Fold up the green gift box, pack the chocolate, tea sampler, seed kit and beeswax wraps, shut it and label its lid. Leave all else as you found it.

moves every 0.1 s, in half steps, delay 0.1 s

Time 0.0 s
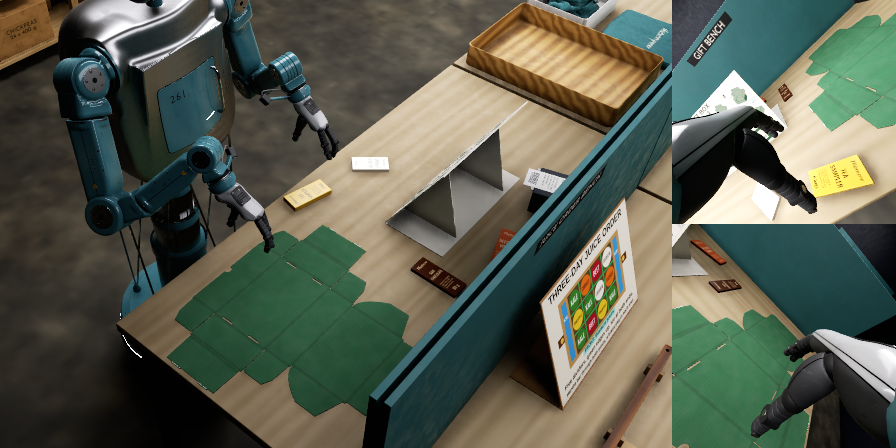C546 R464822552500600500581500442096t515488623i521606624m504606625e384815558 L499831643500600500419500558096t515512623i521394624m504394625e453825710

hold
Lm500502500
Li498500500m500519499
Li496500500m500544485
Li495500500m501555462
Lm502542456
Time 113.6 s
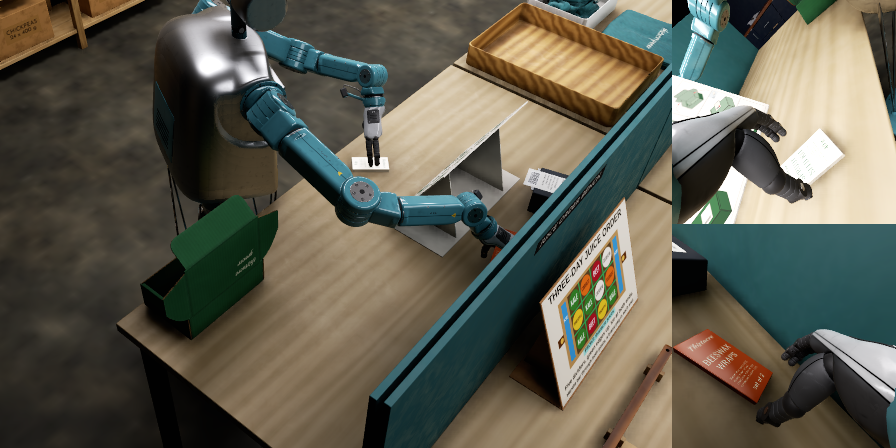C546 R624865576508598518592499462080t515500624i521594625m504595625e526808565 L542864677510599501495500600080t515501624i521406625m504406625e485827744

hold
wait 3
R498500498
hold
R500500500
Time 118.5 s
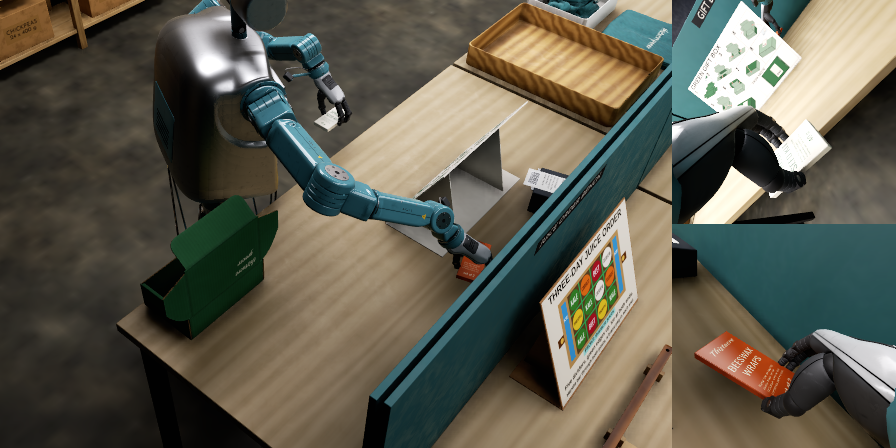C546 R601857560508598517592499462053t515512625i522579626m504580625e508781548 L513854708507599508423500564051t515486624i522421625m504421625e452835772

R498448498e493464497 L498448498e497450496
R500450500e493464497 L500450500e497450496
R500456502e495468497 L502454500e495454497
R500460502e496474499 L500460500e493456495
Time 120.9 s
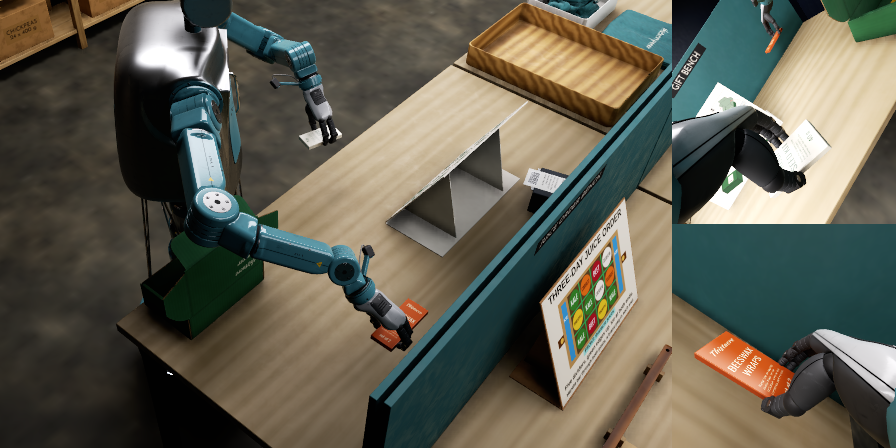C546 R531839485514598513573499432053t515512625i522579626m504580625e432769504 L501837655509599505450500587051t515486624i522421625m504421625e463817732

B455479422
B454479421
B454479420
B455479421
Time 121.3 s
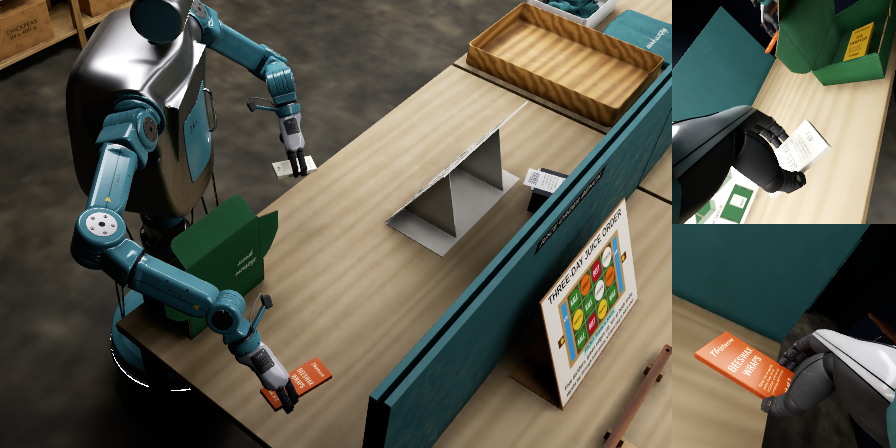C546 R470839450517598510554499416053t515512625i522579626m504580625e377769492 L481837622510599503473500596051t515486624i522421625m504421625e463817706

B456479423
B458479426
B460481430
Rt500514498 B462482435
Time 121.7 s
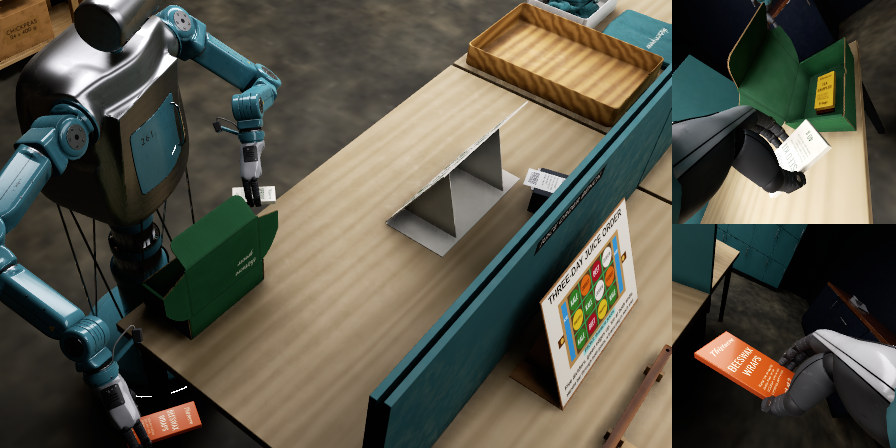C546 R403839431519598506533499406053t515512625i522579626m504580625e325769494 L455837595510599500496500600051t515486624i522421625m504421625e458817682

B466483440
B470485446
B473486453
B477488460
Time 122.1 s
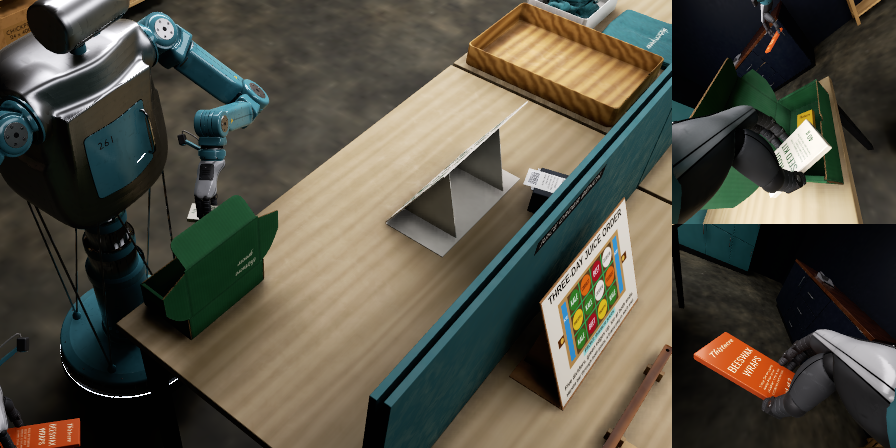C546 R351839428519598502515499401053t514512624i522578626m504580625e287769503 L432837579510599499514500599051t515486624i522421625m504421625e451817665

B482491468
B487493477
B492495486
B497498494
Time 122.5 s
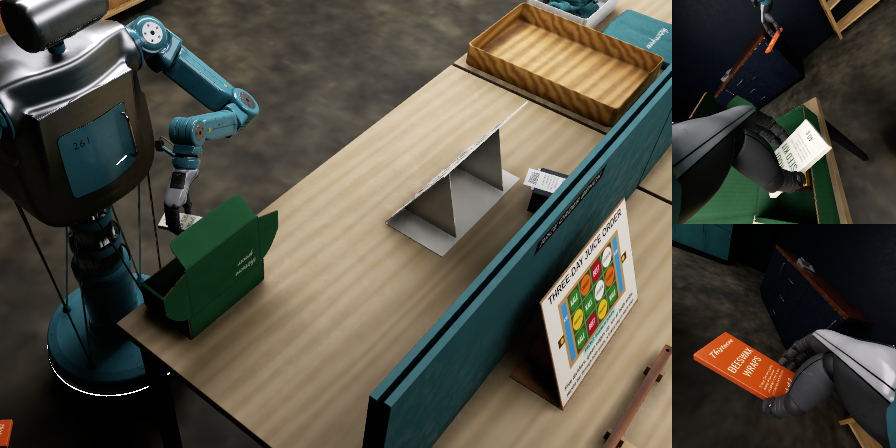C546 R325839430519598500507499400053t514512624i522578626m504580625e271769509 L419837574510599497523500597051t515486624i522421625m504421625e446817658

hold
hold
Rt502514499
hold
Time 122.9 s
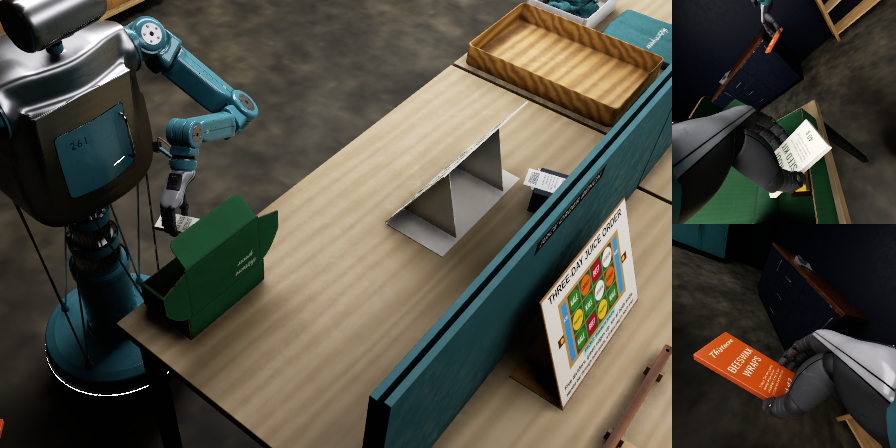C546 R324839430519598500506499400053t514512624i522578626m504580625e271769509 L419837573510599497523500597051t515486624i522421625m504421625e447817658

hold
hold
R526502529500492500500 L508506490500484500500
R552504557500482500500 L514514479500468500500
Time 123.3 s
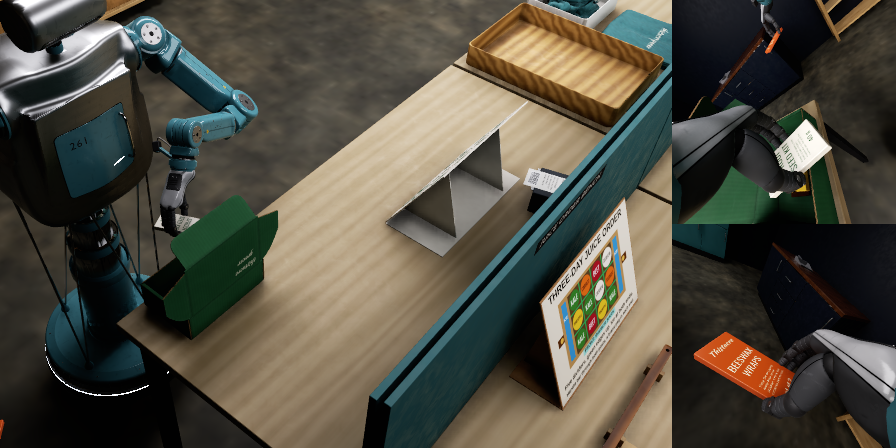C546 R324839430519598500507499400053t514511624i522578626m504580625e270769509 L419837573510599498522500598051t515486624i522421625m504421625e446817658

R565506569500478500500 L517518474500462500500
R564506567500478500500 L517516474500462500500
R564506567500478500500 L516516476500462500500
R563506569502478500500 L516516476500462500500
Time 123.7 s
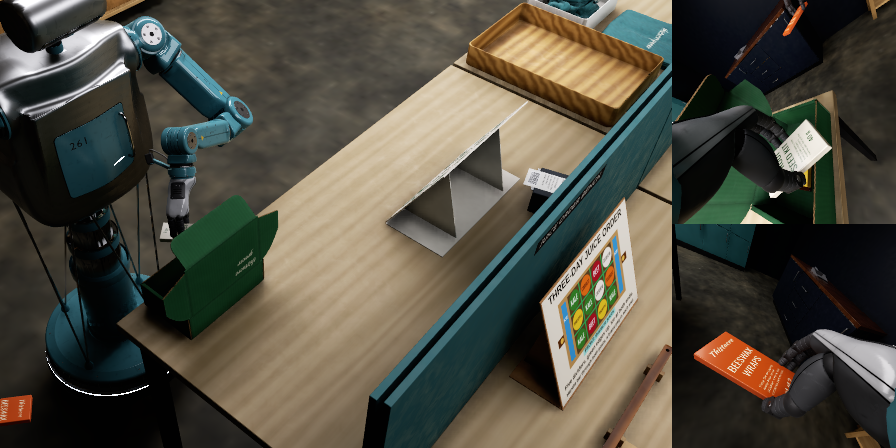C546 R338840445518598503522499403053t514511624i522578626m504580625e270767510 L422840568510599501494500600051t515486624i522421625m504421625e441821652

R563506569502478500500 L516516476500462498500
R564506567500478498500 L517516474500464498500
R564506567500478498500 L517516474500464500500
R564506567502478500500 L516516476500462500500
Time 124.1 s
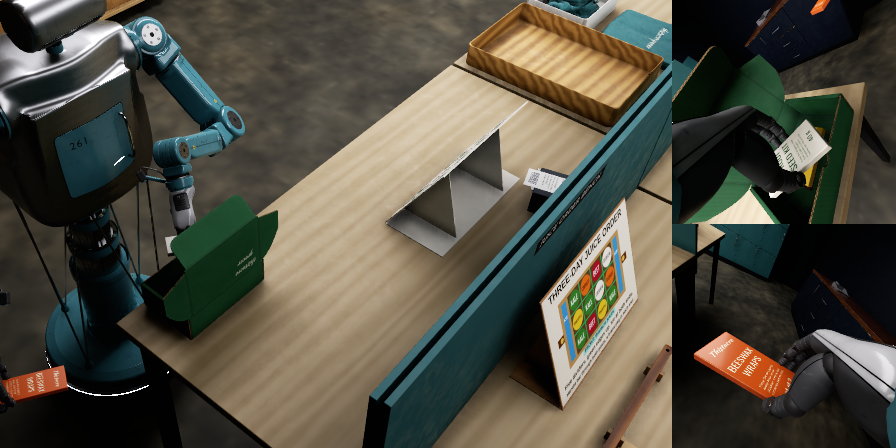C546 R352842460518598506538499408053t514511624i522578626m504580625e271772509 L426844562510599504466500594051t515486624i522421625m504421625e436824646

R564506567502478500500 L516516478500462498500
R562506567500478500500 L516516476500462498500t501487499i499509499m501506499
R563506569500478500500 L518516476500464500500
R564504567500478500500 L518518476500464500500
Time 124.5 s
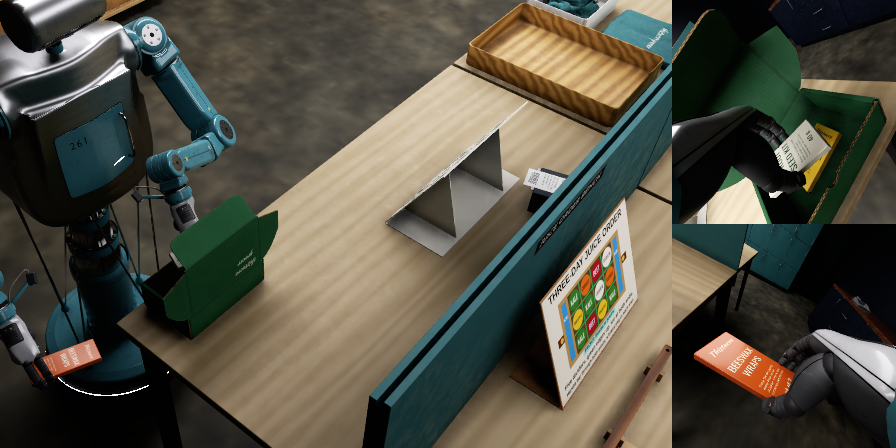C546 R365843475516598509553499415053t514511624i522578626m504580625e276781508 L429848557508599507441500581051t515487624i521421625m504421625e431825639

R564506567502478500500 L516526476500466500500
R562506567502478500500 L514540479500470498500
R563506569500478500500 L508562488498482498500
R565506569500478498500 L504574497e488514513
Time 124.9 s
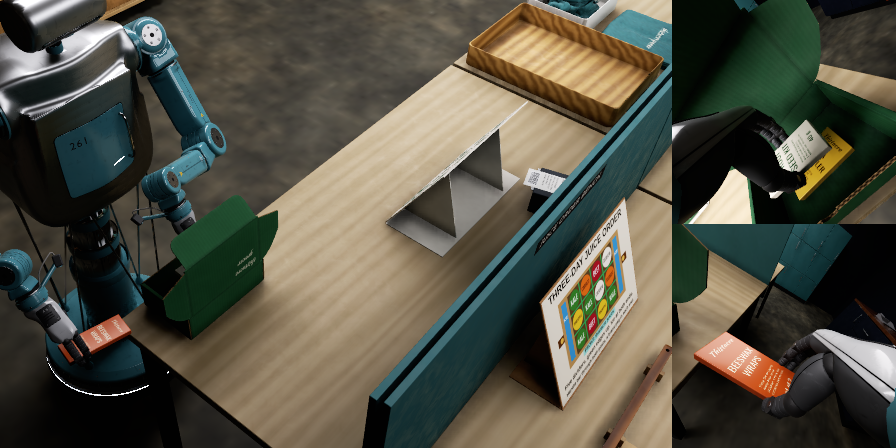C546 R379844489515598512566499425053t514511624i522578626m504580625e284793507 L433855552507599508424500565051t515487624i521422625m505421625e425827634

R565506569500478498500t503514499m500496499e553542498 L500560502
R560506564500480500500 L500536500500500500500
R536502540502488500500 L500516500
L500506500
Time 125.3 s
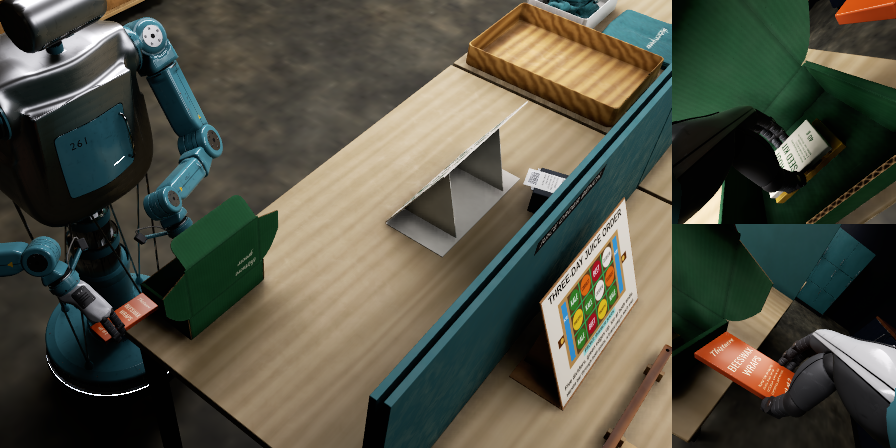C546 R392846503513598514577499436053t516511624i522578626m504579625e294800507 L433866553507599508423500564051t515487624i521422625m505421625e424828636

R500500500500500500500
hold
L500500500
Rt500514499
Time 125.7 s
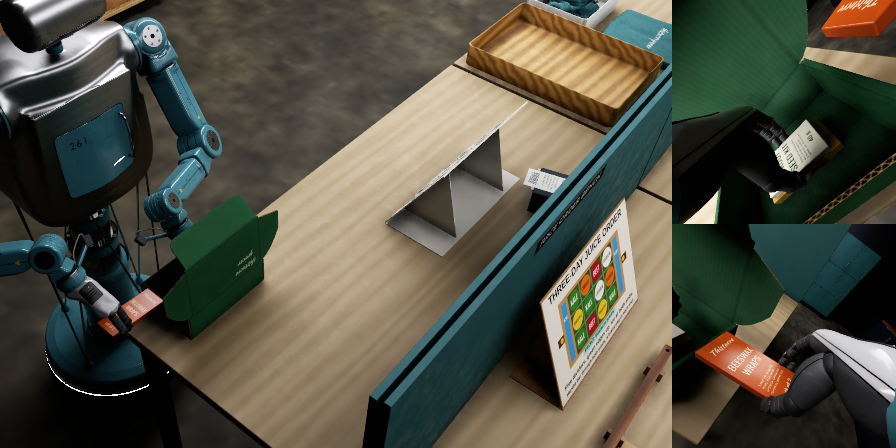C546 R393846504513598514577499436053t516511624i522578626m504579625e294801507 L433866552507599508423500564051t515487624i521422625m505421625e424828636

hold
Lt501493499i500504499m500503499
Lt500501500i500501500m500501500
Li500499500m500499500
Lt500501500i500498500m500498500
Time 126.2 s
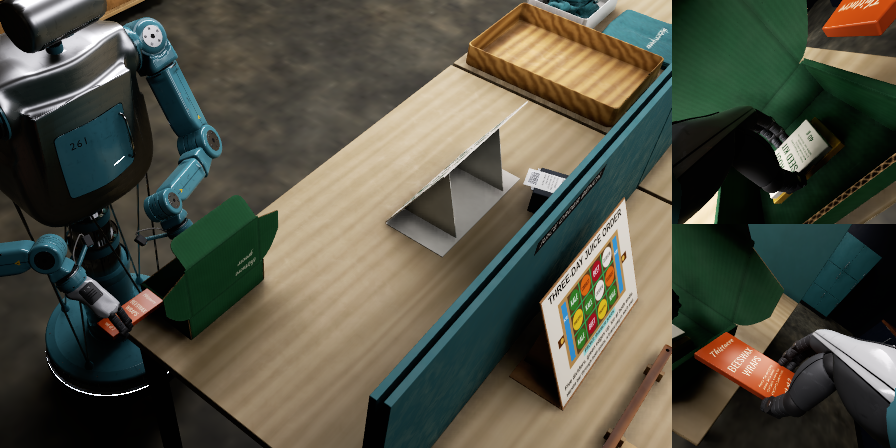C546 R393846504513598514577499436053t515511624i522578626m504579625e294801507 L433866552507599508423500564054t515489624i521420625m504420626e424828636

Lt500501500i500498500m500497500
Lt500502500i500497500m500497500
Lt500508500i500492500m500492500
Lt500511500i500488500m500488500
Lt500508500
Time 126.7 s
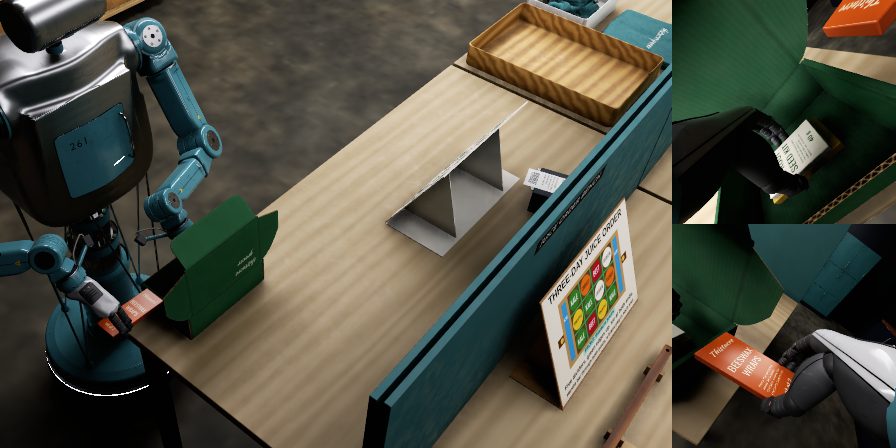C546 R393846504513598514577499436053t515511624i522578626m504579625e294801507 L433866553507599508423500564069t515496625i521412626m504412626e424828636

Lm500495500
hold
hold
L500478500
L500440500
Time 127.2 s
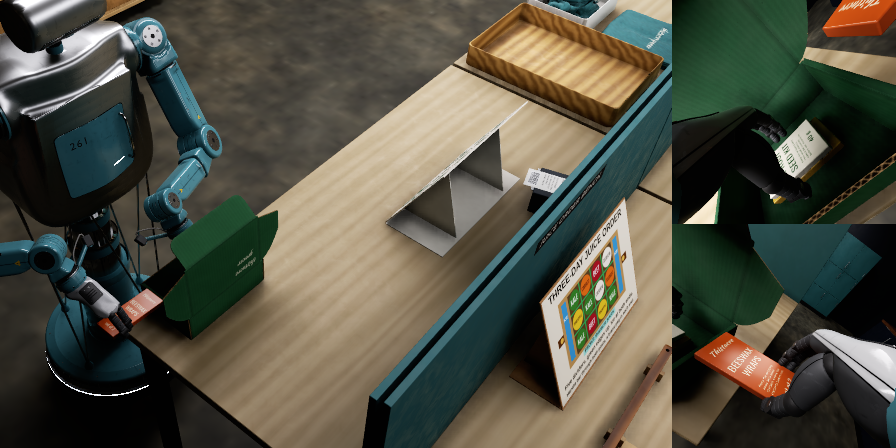C546 R393846504513598514577499436053t515511624i522578626m504579625e294801507 L433866553507599508423500564078t515500624i521407625m504407626e424828636

L503418504500506498500
L508420511499516496500
R511500514 L516438517499526494500
R533502540 L518460519496534493500e544484536
